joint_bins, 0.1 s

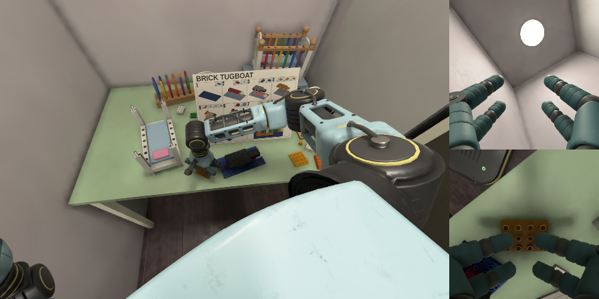R joints 57 41 -88 101 61 -75 34, 413 -148 29, 0 0 -100, 88 48 0, 19, tips 19 -18 109, 19 18 109, -19 17 109, -19 -17 109. L joints -28 5 7 137 -9 64 98, 294 215 490, 14 -27 95, -2 -96 -27, 46, tips 19 31 131, 19 -32 131, -19 -31 131, -19 31 131. Torso joints 732. Base. Head -34 57. Camera 108 -40 659, 44 -31 -84, -57 -82 0

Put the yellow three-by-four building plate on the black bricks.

126 126 127 125 127 130 128 43 128 128 128 128 128 128 128 128 128 128 128 128 128 128 128 128 128 128 128 106 128 128 128 128 128 128 128 128 128 128 128 128 128 128 128 128 128 128
